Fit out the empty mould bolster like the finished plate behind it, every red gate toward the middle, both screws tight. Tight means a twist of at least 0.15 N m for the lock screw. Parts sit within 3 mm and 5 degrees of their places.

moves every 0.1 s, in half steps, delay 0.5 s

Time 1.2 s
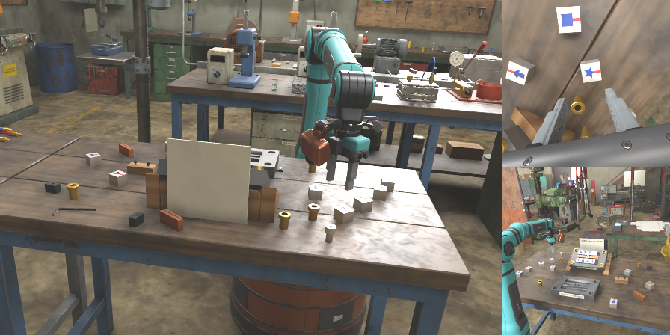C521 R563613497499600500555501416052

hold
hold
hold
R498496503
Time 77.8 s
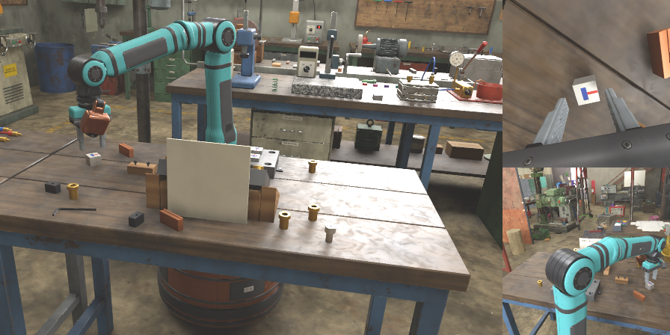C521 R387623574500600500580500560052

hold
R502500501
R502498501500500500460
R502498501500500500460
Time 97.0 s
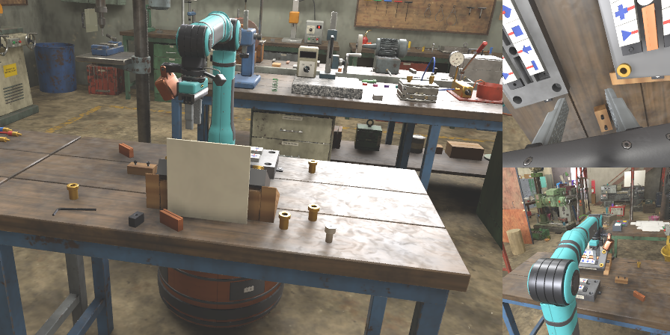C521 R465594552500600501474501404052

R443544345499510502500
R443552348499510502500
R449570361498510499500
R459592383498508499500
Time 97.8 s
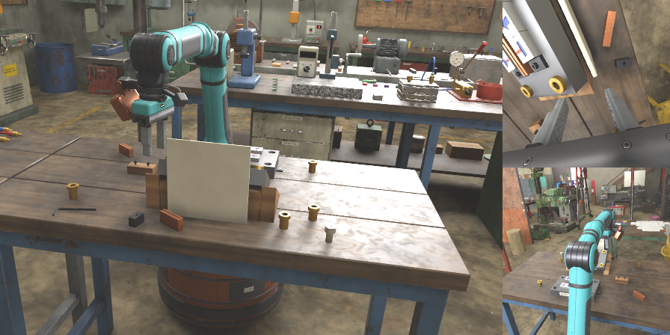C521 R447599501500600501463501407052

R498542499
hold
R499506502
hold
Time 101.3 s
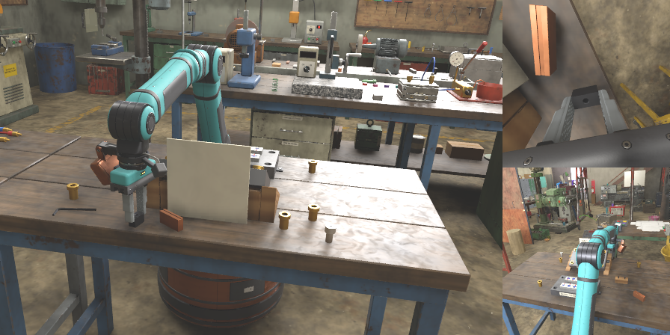C521 R440632482500600500460500408035

R447464631500482500500
R487468651500484500500
R533474658499486502500
R564480655501490503500
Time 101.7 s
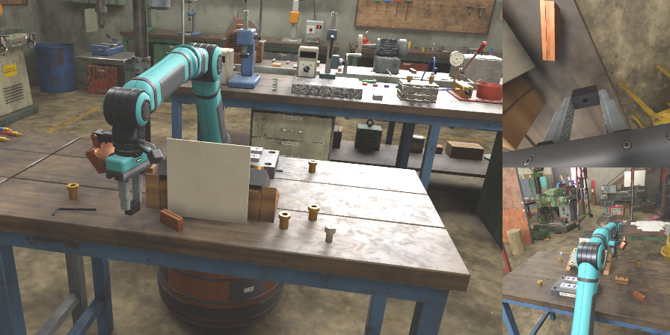C521 R436624485500600500462500408035

R586484648502492501500
R597488646503494499500
R602488642501494498500
R602488642500494500500
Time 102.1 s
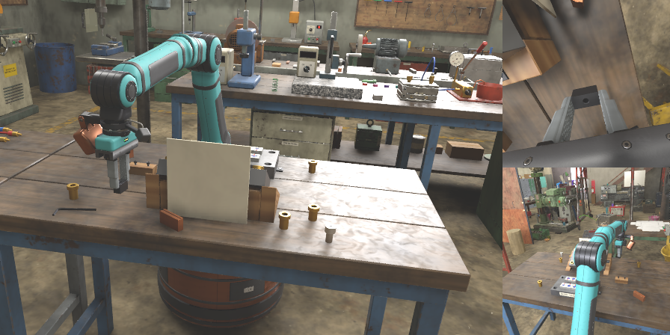C521 R427618503501600500470500404035

R603488640500494500500
R603488640501494498500
R604488638501494498500
R601488636501494498500
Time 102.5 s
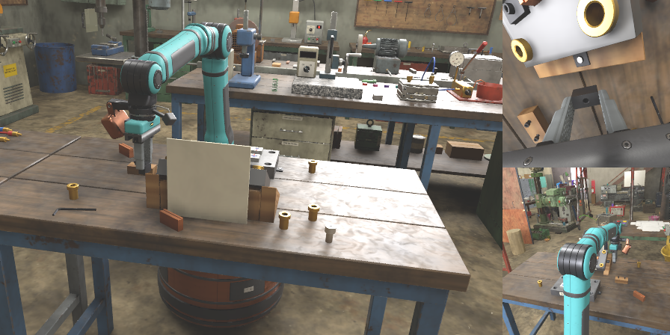C521 R439615527499600500475500403035

R591488622
R578490606501496498500
R562496583501496498500
R547504566
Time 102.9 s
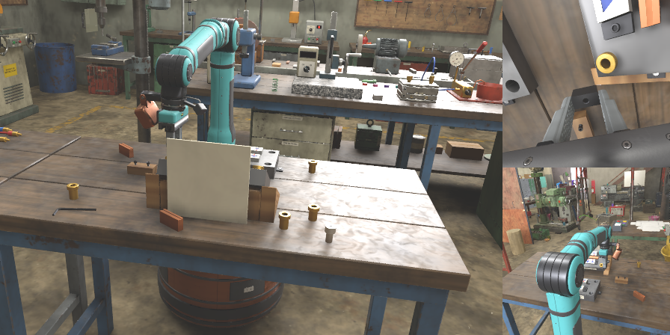C521 R455614549499600499479499402035

R533518544
R521528529
R512526515
hold
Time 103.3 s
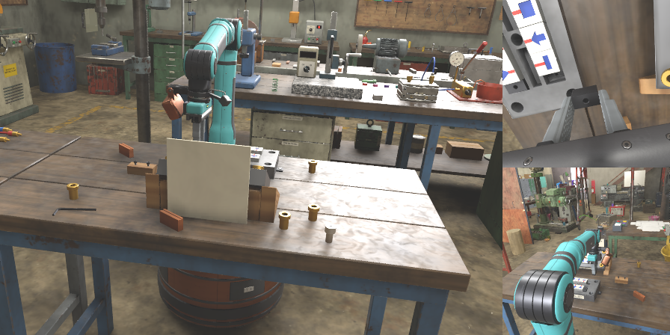C521 R470613570499600499481499402035

hold
hold
hold
R499502502506498499500
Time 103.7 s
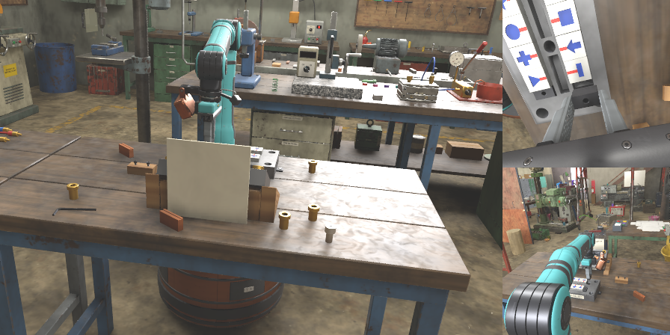C521 R477615578500600500483500402035

R499506502511498498500
R500514500516498498500
R503516499518500498500
R503516499
R502512501
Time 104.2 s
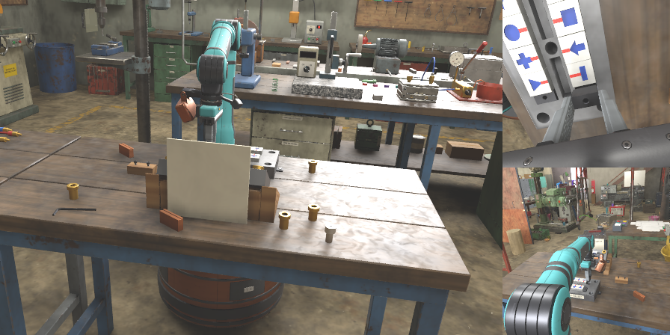C521 R477617579500600500483500402035

R502508501
R501504503
R500502500
hold
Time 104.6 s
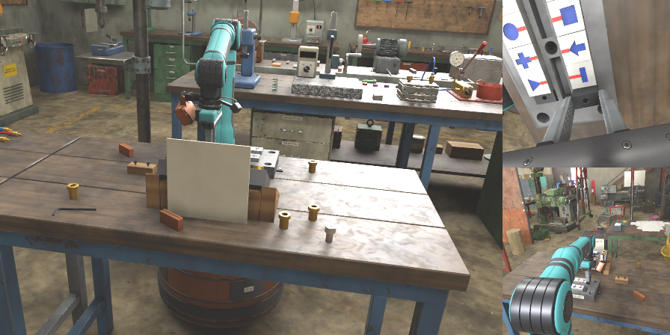C521 R478620579501600508483508402035

R498500499497500501500
R500500500496500499500
R501500503492500502500
R501502503489500502500
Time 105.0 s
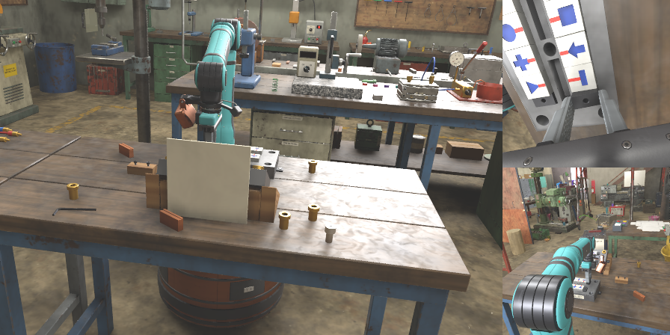C521 R478621579501599510483510402035

R499502504486500503500
R499502504486500503500
R499500504489500502500
hold
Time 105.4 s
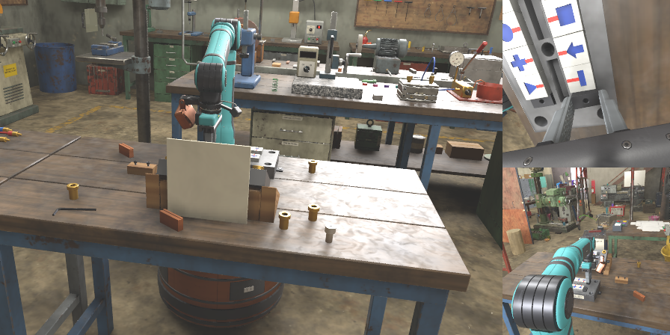C521 R478622578501600509483509402035

hold
hold
R501506503
R501512503
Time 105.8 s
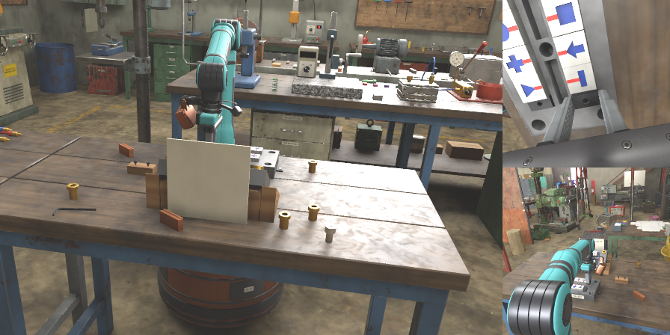C521 R478623579500600502483502401035

R501516503
R501514503
hold
hold
hold
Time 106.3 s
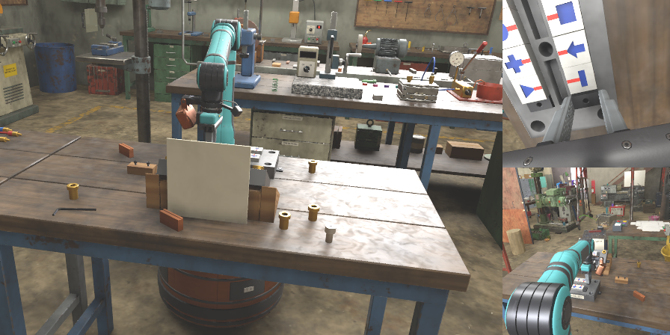C521 R478623579500600500483500401035

hold
R501498503500500500510
R501498503500500500508
hold
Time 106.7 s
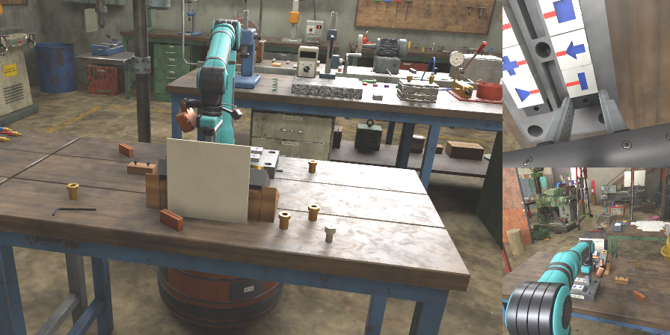C521 R478626579500600500483500401035

hold
R499484502
R499458502
R487438505500496500500
R469434510500488500500
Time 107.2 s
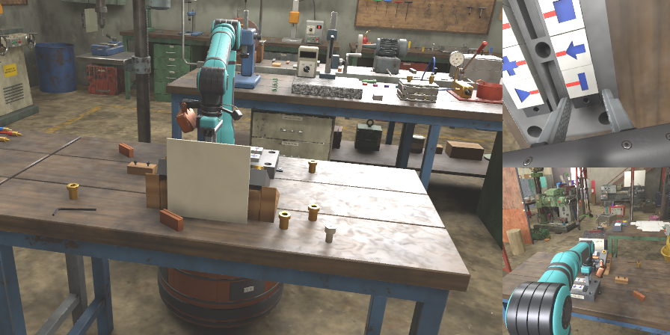C521 R478626579500600500483500401043

R440448517500478500539
R413470525500468500500
R387488532500458500500
R362498539500448500500
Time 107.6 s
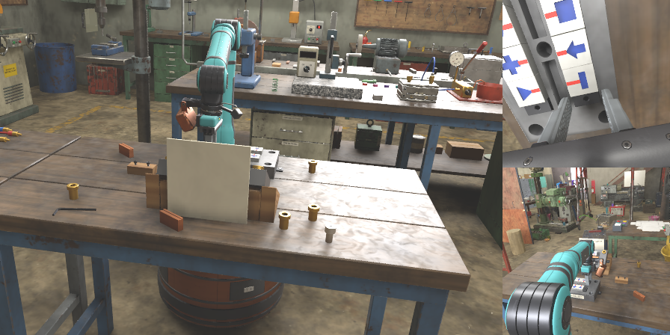C521 R477624579500600500483500401043

R344504544500442500500
R335506548499438502500
R332506548501438503500
R332506548501438503500
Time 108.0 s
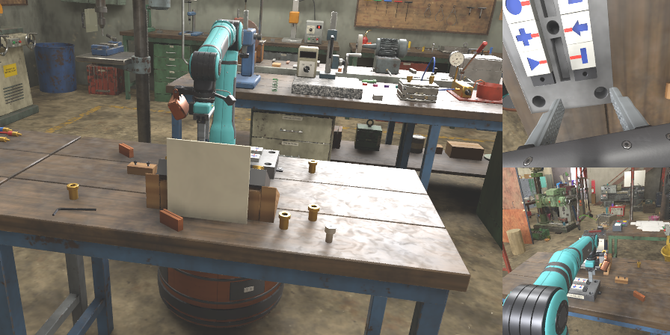C521 R470615581500600500493500400075

R340506547501442503500
R355506542501446503500
R380508537501456503500
R403510529501464503500
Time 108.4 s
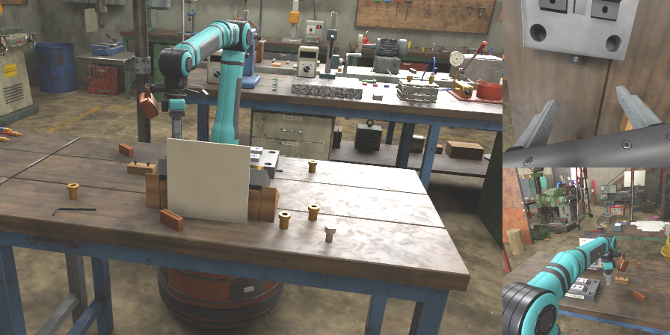C521 R447615587501600500523499403082

R431518521501474503500
R455530513501482503500
R476534508
hold
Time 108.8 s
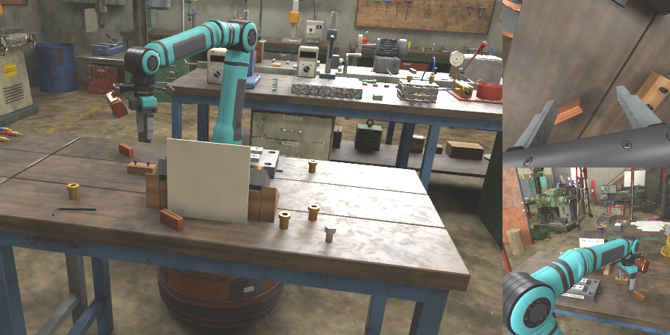C521 R421616594501600500554499416082

hold
hold
hold
hold
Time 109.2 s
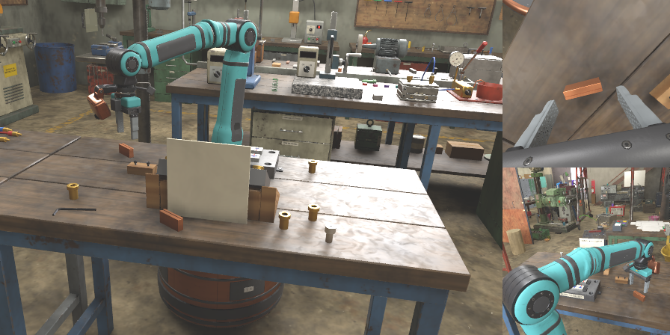C521 R408619598501600500567499426082

hold
hold
R502500501
hold
hold
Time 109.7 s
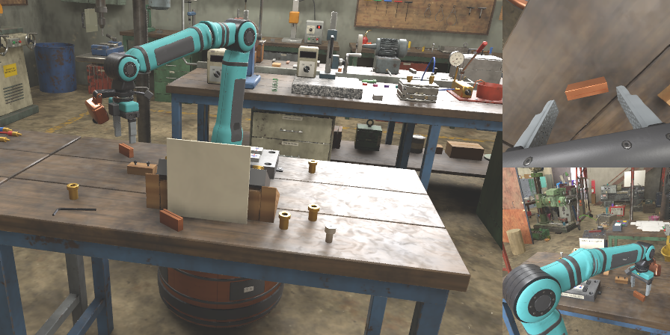C521 R406622598500600500569500427082

R502498501
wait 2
R503512502
R503524502500498500500
R503536502
R502536501
R502530501
R502524501
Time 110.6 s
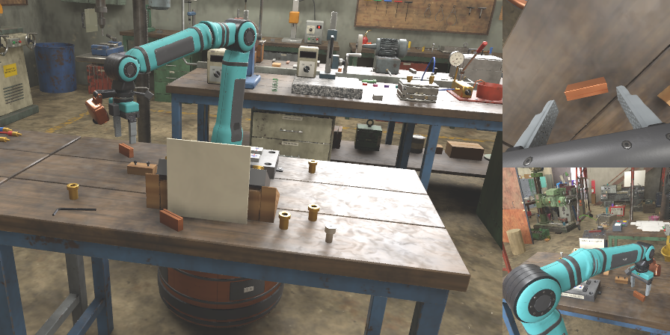C521 R406623598500600500569500427082

hold
hold
hold
R502498501500500500460
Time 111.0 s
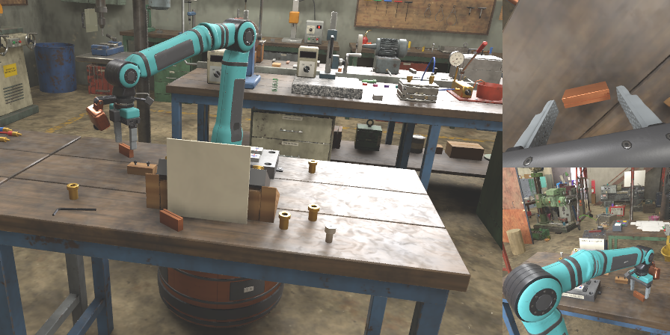C521 R406628598500600500569500428082

R502498501500500500460
R502498501500500500460
R502498501500500500490
R502498501500500500490
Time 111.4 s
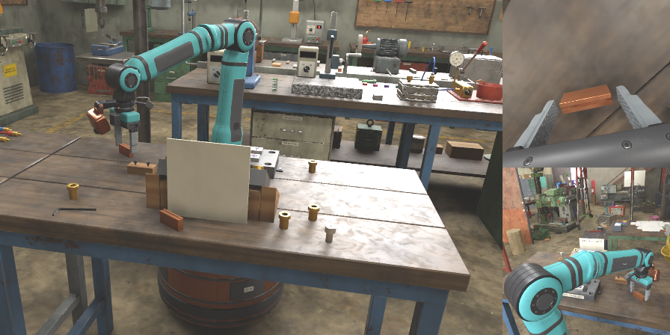C521 R407631598500600500569500428082

R502498501500500500490
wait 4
R506474502
R513450499500498500500
R534436496499492502500
R558438493499486502500
R590454488500480500500
R614464485500474500500
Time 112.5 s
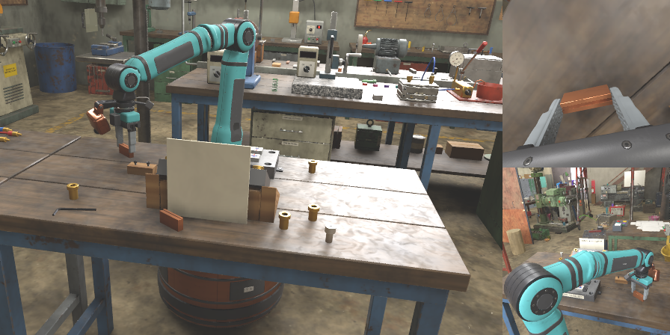C521 R407631598500600500569500428065

R636472481498470499500
R647474479498466499500
R654476479499464497500
R657476478499464497500
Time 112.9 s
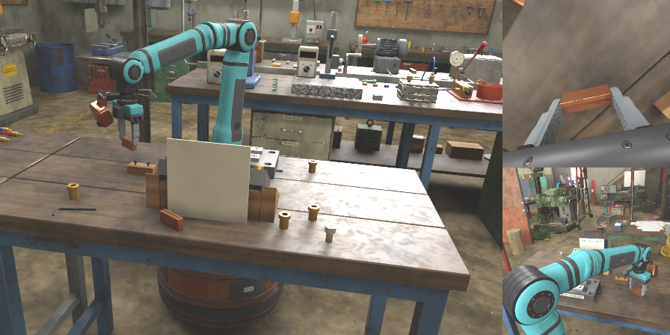C521 R411623598500600500572500430065

R659476480499464497500
R659474480499464497500
R653476481499466497500
R644476479499468497500
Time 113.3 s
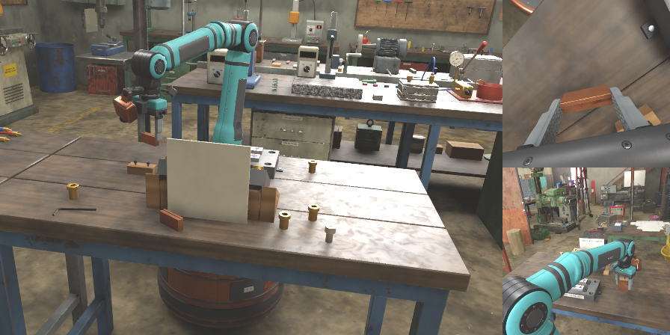C521 R430618595499600500582501442065

R625480483499472497500
R605484487499476497500
R583492491501480498500
R566502492500484500500
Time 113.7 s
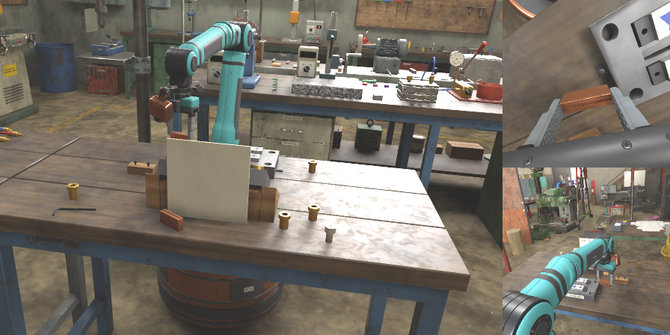C521 R455615591499600500592501460065

R545516494
R528526497498494499500
R514522500
hold
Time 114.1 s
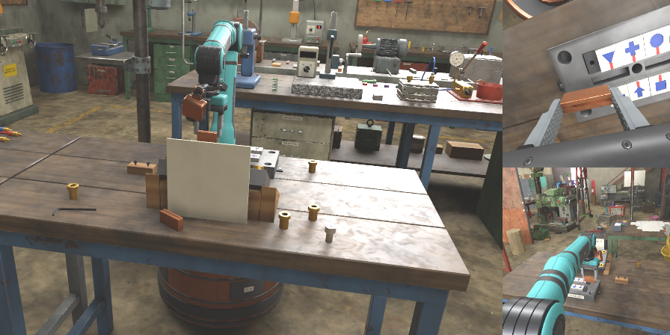C521 R476612588500600500597500476065

hold
hold
hold
R499510502
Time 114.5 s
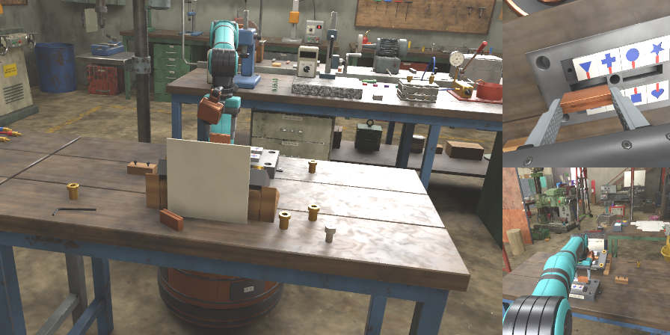C521 R485614586500600500598500483065

R499520502
R499526502
R501522503
R501518503
R501514503
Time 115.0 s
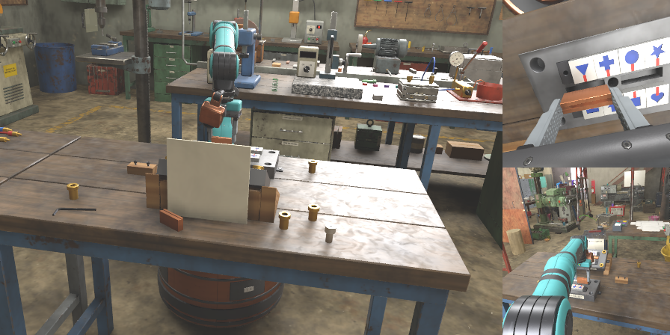C521 R486616586500600500599500483065

R502514501
R502518501
R501520503
R501518503
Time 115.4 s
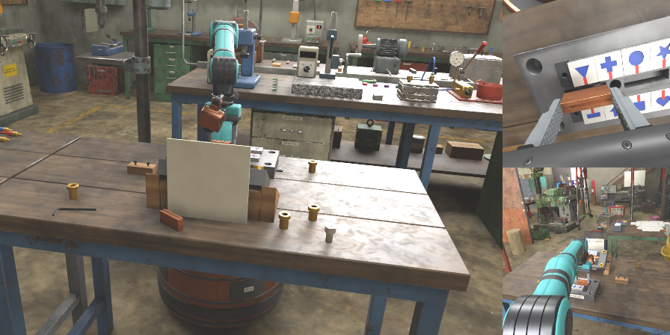C521 R486619586500600500599500483065

R501512503
hold
hold
R501500503500500500510
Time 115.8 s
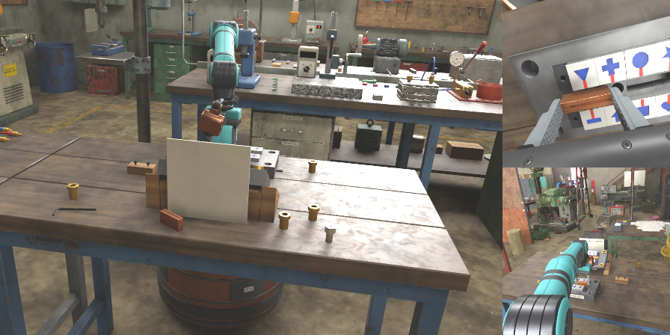C521 R486622586500600500599500483065

R501500503500500500507
R499496502
R500470500
R500436500
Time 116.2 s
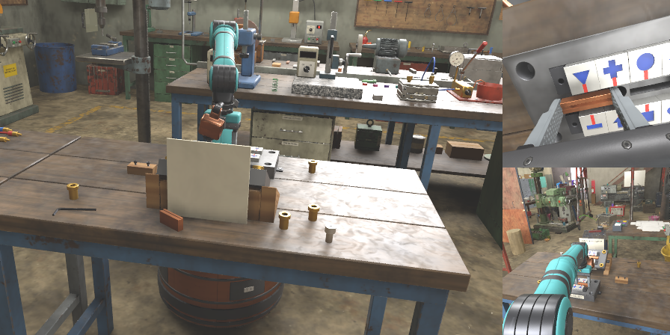C521 R486625586500600499599500483065

R498396496
R492368487501502498509
R476358464504504498500
R459366439504506498500
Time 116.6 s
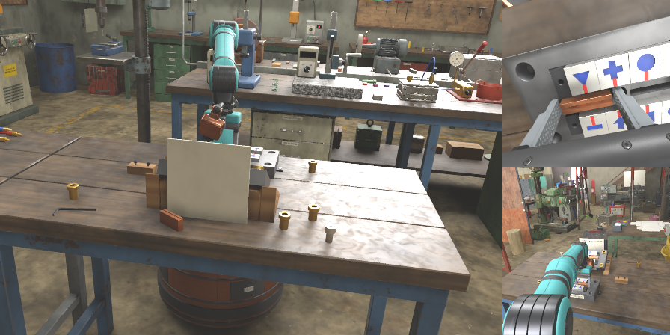C521 R486625587500600500599500483072

R441398409505508496500
R428432386505510496500
R416470371508512496500
R412496363508512496500
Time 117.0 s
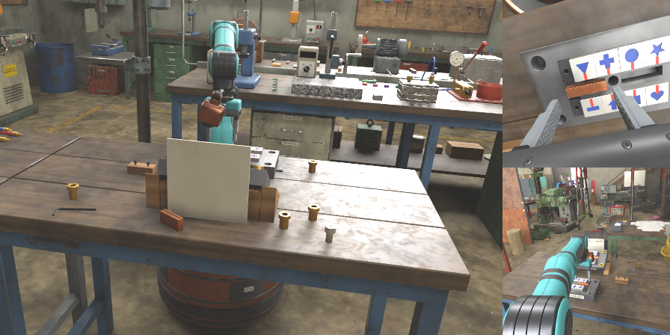C521 R485612586500600499599500483080

R410512362508512496500
R410516362507512497500
R410518362507512497500
R410518362505512496500
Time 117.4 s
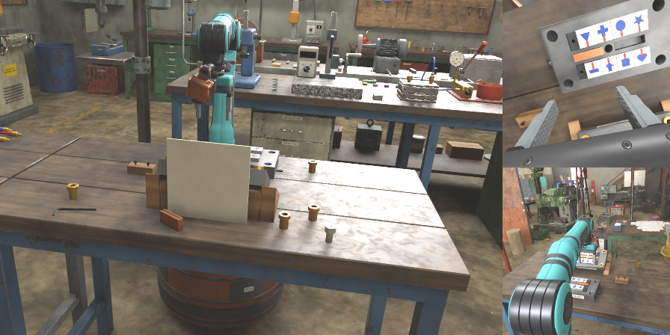C521 R478594573502600502598498479081

R410518362505512496500
R412518363506512494500
R417520362508514496500
R425524357509516494500
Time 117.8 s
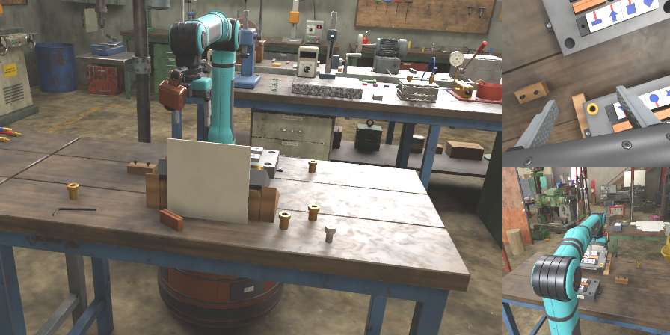C521 R464594551506600506596496472081

R447530353512520493500
R476536351514524493500
R517544357519528493500
R557550370523532491500
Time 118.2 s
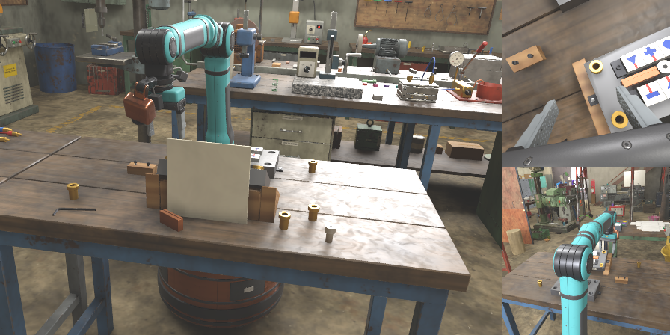C521 R449597528508599509594495466081

R588552391524532492500
R603554413523532491500
R592560439519524493500
R570566461513518495500
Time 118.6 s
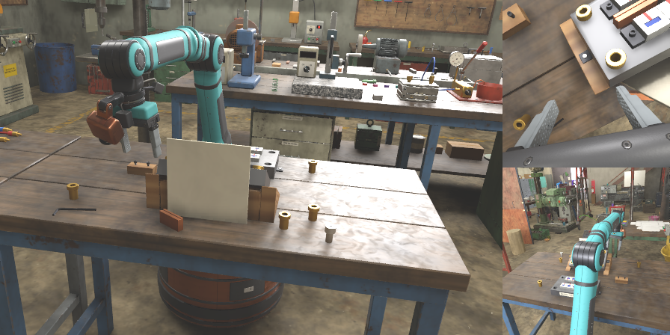C521 R439601504513598514589494456081

R542564480
R520550492504506498500
R506530499
R502514501
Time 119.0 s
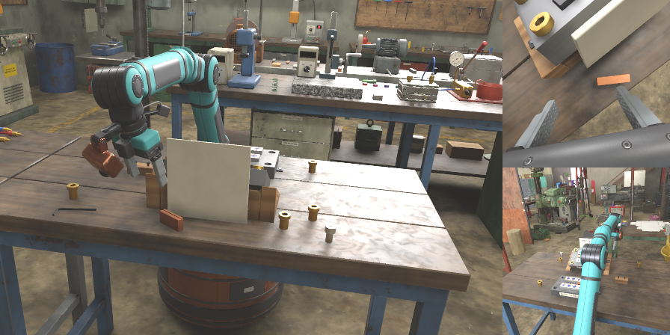C521 R450610485521595524580498440081

hold
hold
hold
hold
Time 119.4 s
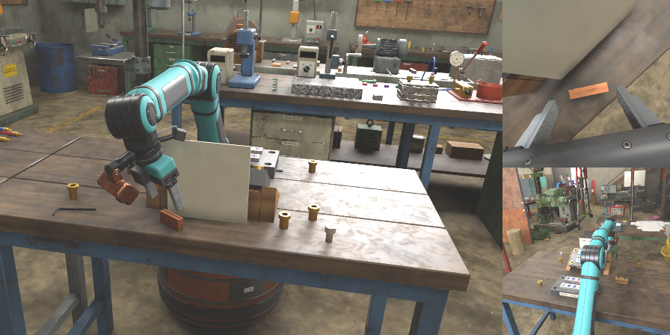C521 R459620479525593528575500434081

hold
R498496503
R495496504
hold
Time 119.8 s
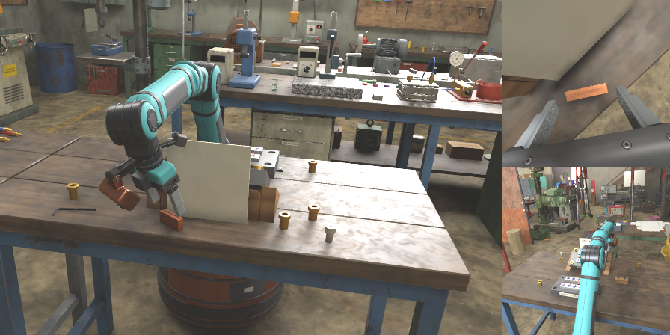C521 R460622479525593528575500434081

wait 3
R506510506
R509522511499498502500
R513534513
R510534514
R508530513
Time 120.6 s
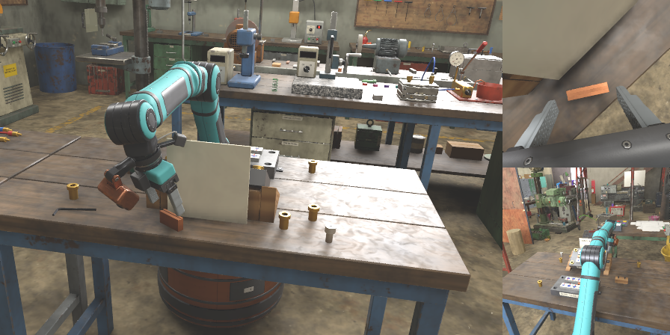C521 R459622479525593528575500434081

R506522509
hold
hold
hold
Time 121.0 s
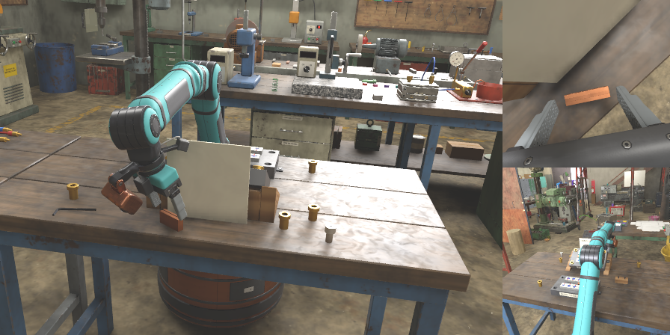C521 R460625480524593528575500434081

R499498504500500500460
R499498504500500500460
R501498503500500500460
R499496502498500499490
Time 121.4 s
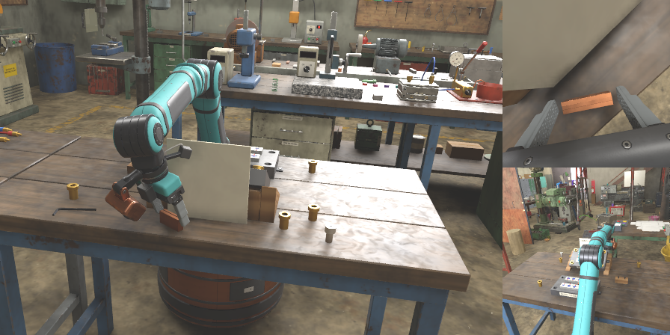C521 R462630482524593528575500434081

R499496502498500499490
R499496502498500499490
hold
hold
